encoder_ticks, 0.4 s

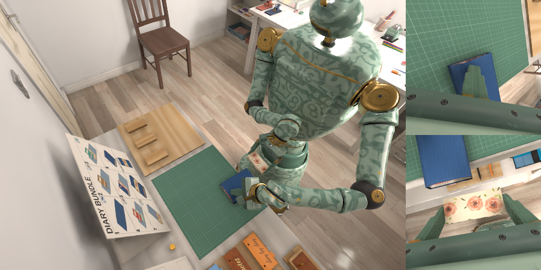R joints 31 -11 -64 106 51 -153 -54, 382 77 34, 49 -5 -87, -8 -100 1, 100. L joints 61 39 -60 88 102 -70 -152, 565 124 38, 20 -60 -78, -50 -75 45, 0. Torso joints 292. Base. Camera 879 345 870, -36 -50 -79, -81 58 0
2405,1921,1319,3252,2624,310,1439,100,2740,2488,1369,3052,3209,1248,322,0,292,0,0,2048

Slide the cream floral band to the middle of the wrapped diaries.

2496,1886,1283,3133,2652,406,1447,90,2739,2487,1367,3050,3207,1249,322,0,291,0,0,2048
